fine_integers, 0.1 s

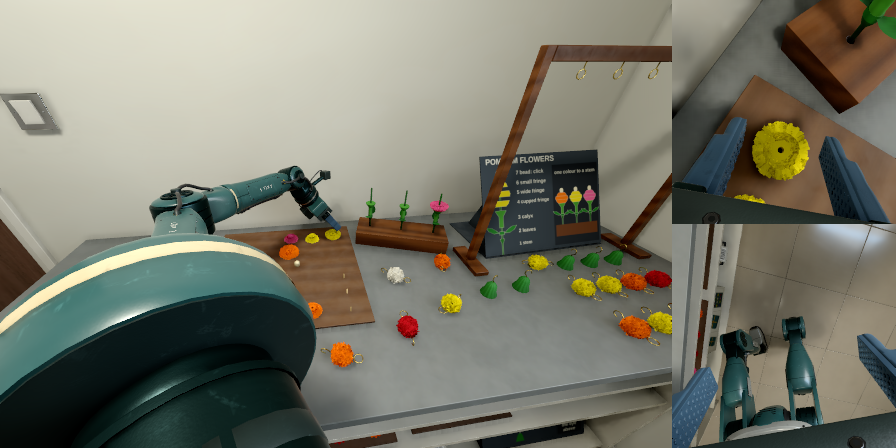R 388 -151 374, 0 0 -100, 0 -100 0, 110. L 471 645 66, 58 -10 -81, -15 -99 1, 58. Base. Head 55 32. Camera 81 73 496, 49 69 -54, 82 -58 0
38816,-15128,37419,31412,-1,-4,11000,47098,64500,6566,29303,-2229,9448,5829,0,0,0,9547,5652

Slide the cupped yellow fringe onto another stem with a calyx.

38813,-15122,37422,31411,1,-4,11000,47041,64418,5867,29308,-2227,9436,5829,7,9,-2,9539,5650
